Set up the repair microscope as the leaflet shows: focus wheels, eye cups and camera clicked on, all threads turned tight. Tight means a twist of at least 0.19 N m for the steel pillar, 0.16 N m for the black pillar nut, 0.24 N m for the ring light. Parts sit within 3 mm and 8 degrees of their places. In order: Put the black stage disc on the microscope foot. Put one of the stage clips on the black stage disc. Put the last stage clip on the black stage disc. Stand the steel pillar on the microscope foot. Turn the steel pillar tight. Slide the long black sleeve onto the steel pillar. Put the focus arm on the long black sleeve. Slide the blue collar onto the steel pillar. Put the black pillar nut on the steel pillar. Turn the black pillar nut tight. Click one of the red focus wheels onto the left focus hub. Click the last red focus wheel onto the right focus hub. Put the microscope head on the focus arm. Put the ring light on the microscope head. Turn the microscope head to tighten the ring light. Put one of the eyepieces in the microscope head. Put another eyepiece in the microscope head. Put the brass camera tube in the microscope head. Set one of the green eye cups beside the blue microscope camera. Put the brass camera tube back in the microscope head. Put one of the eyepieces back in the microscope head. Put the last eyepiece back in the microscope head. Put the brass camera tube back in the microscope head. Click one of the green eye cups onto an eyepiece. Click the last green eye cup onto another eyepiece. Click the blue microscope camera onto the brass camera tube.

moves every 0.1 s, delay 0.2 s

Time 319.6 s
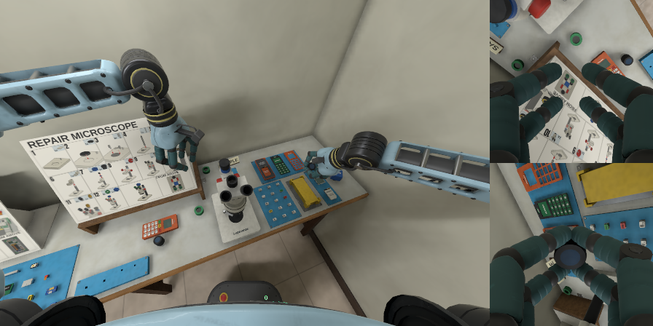C550 R561612341485586549500549413000t520493629i519508630m481508630r481491630e624548262 L460583324500600500459500409017t519517631i519484631m481484631r481516631e396530282 E500550

hold
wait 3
R501500499
hold
hold
hold
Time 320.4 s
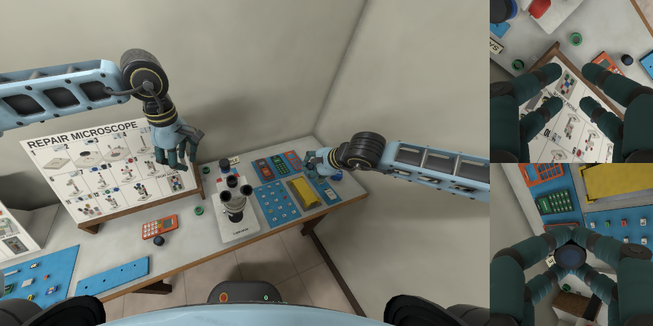C550 R560612341485586549501550413000t520493629i519508630m481508630r481491630e623548262 L460583324500600500459500409017t519517631i519484631m481484631r481516631e396530282 E500550

B499500500
B491499500
B477498500
B461497500
B451496500
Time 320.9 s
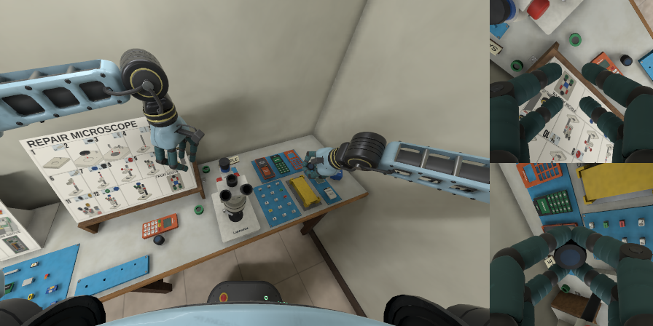C551 R561613340485586549501549413000t520493629i519508630m481508630r481491630e624548261 L460583324500600499459500409017t519517631i519484631m481484631r481516631e396530282 E500550

B447495500
B449496500
B458497500
B473498500
B489499500
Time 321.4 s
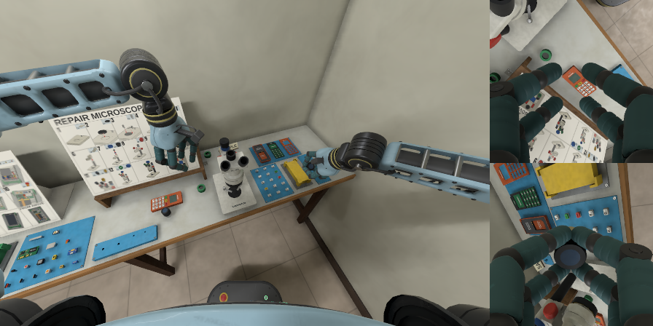C550 R561612341485585550500550414000t520493629i519508630m481508630r481491630e623548267 L460582325500600501459501409017t519517631i519484631m481484631r481516631e395530287 E500550

R499502504
hold
hold
hold
hold
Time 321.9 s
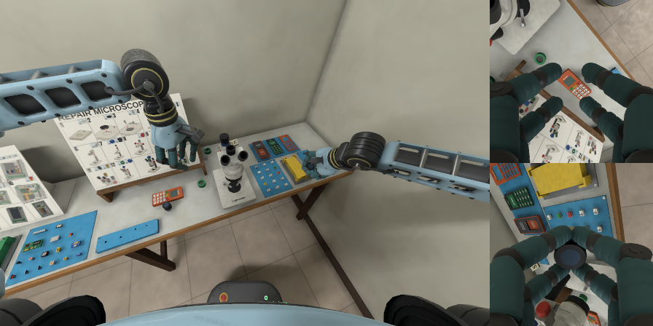C551 R561613341485586549501549413000t520493629i519508630m481508630r481491630e623548261 L460583325500600500459500409017t519517631i519484631m481484631r481516631e396530282 E500550

hold
hold
hold
hold
hold
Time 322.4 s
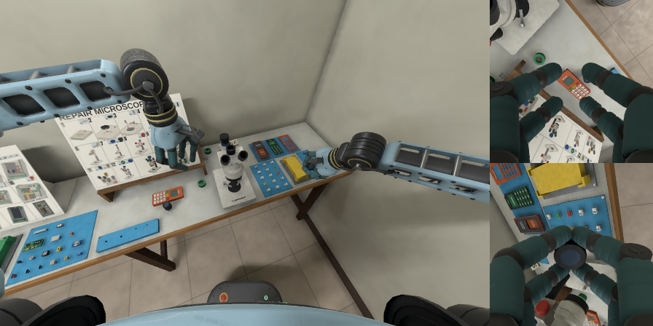C550 R561612341485586549501550413000t520493629i519508630m481508630r481491630e623548263 L460583325500600500459500409017t519517631i519484631m481484631r481516631e395530283 E500550

hold
R490493497
R478487495
R460476493
R446468490
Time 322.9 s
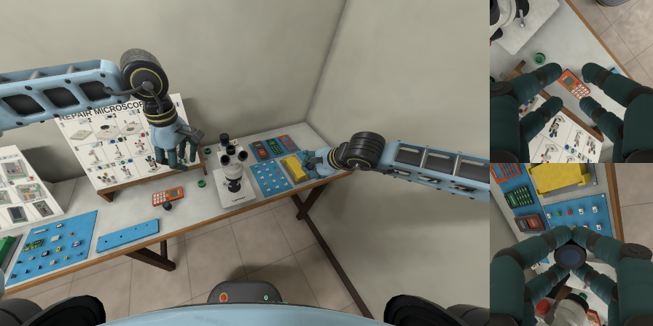C550 R559611341485586549500550413000t520493629i519508630m481508630r481491630e623548263 L460583324500600500459500409017t519517631i519484631m481484631r481516631e395530283 E500550

R436462488e472478541
R432460487
R431460487
R431461487
R430466490e445475538
